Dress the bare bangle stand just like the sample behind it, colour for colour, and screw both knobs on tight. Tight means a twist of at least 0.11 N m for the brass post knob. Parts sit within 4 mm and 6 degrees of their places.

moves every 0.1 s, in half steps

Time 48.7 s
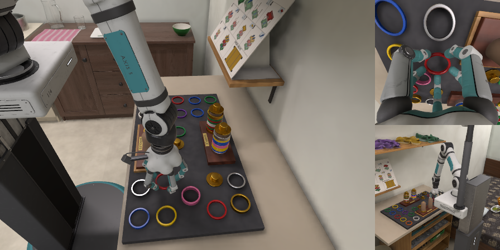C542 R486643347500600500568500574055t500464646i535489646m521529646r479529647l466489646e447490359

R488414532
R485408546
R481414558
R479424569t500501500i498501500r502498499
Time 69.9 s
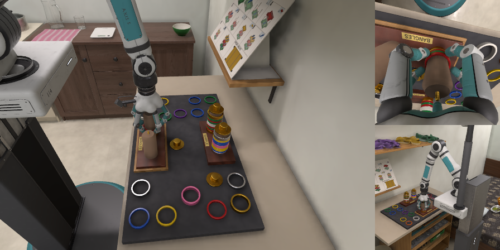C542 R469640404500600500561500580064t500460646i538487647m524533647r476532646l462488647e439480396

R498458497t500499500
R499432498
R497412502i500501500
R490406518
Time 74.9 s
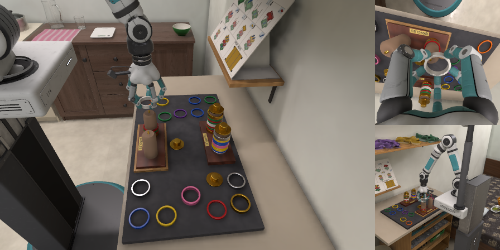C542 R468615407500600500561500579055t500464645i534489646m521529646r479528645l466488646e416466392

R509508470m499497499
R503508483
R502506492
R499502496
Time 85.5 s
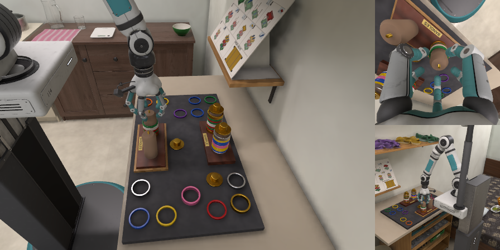C542 R469619402500600500519500598065t500459647i538488646m524533647r476533646l462488646e421468390

R495442417
R498470398
R498494391
R495514391
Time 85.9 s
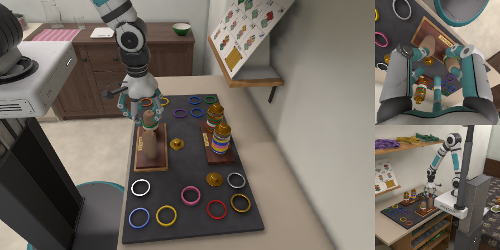C542 R468612381500600501519499598065t500459647i538488646m524533647r476533646l462488646e412464381

R493528392497502499500
R495542395
R497552401
R497564408
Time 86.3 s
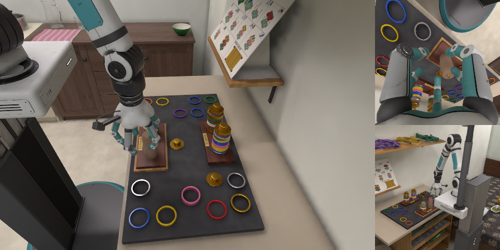C542 R468620359500600500520500598065t500459647i538488646m524533647r476533646l462488646e420468371

R495574420
R497582437
R496582454
R497564473
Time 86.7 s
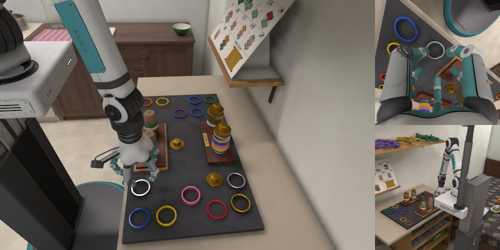C542 R467637344500600500520500598065t500459647i538488646m524533647r476533646l462488646e434479358

R498542489
R496524498
R497512499500502500500
hold
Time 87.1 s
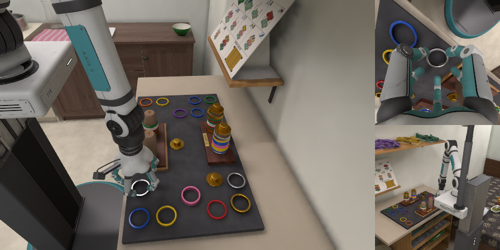C542 R467644343500600500521500598065t500459647i538488646m524533647r476533646l462488646e439484355

hold
R498500501
hold
hold
hold
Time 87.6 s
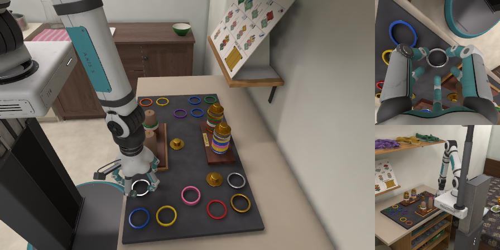C542 R467644343500600500521500598065t500459647i538488646m524533647r476533646l462488646e439484355

R497510499
R497524499t500503499i499500500m499499500r501499500l501500500
R498528501t500502499
R500526500t500505499i494502499m496495499r503495499l506502499
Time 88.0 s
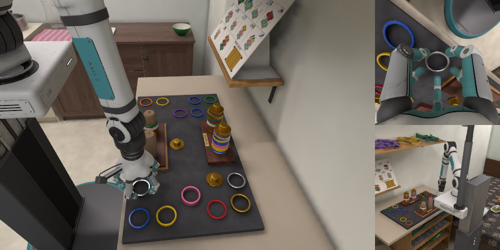C542 R467649343500600500521500598063t500461646i538488646m523532647r476533646l462488646e442487354

R499522498t500501500i499500500m499499500r500499500l501500500
R497518499i499500500m499499500r500499500l501500500
Rr500500501
Rm501500500
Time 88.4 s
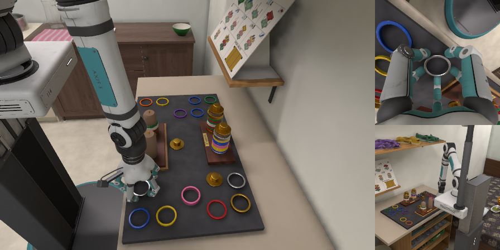C542 R467652343500600500521500598060t500462646i536488646m522530646r477531647l464488646e445491353

Rt500501500i499500500m499499500l501500500
R497500499t500504500i496501500m497496500r503497500l504501500
Rr503496500
Rt500504500i496501500m497496500r503496500l501500500
Rt500501500i498501499m499498499r502498499l502501499
Rt500504498i494502498m496495497r504494497l506502498
R500500500
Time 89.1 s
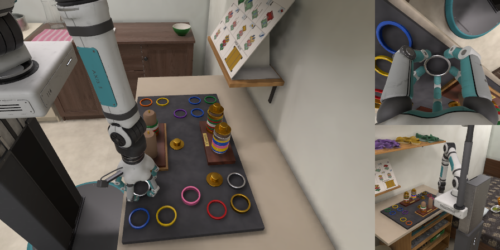C542 R467652343500600500521500598055t500465647i534489646m521529647r478529647l466488646e445491353

Ri495502498m496495498
Rt500503499r504495498
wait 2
R497496499
R497492499
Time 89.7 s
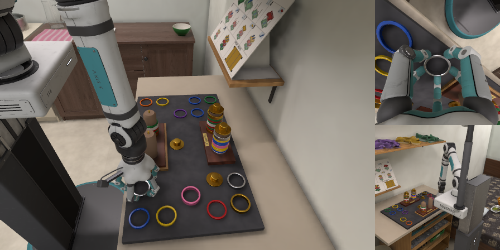C542 R467652343500600500521500598054t500465646i533489646m520528646r479529646l466488646e445491353

R497484499
R498476501
R500460507
R501446516
